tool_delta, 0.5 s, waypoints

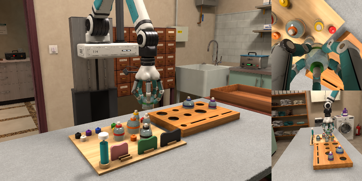R 47 253 899, 0 100 -1, 95 0 30, 45, tips 0 -30 146, 29 -9 146, 18 25 146, -18 25 146, -29 -9 146. Base. Camera 382, 0 23 97, 100 1 0

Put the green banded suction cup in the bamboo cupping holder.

R565594524499501501486t500514494i480506491m487483491r513483491l521507490 B501500500
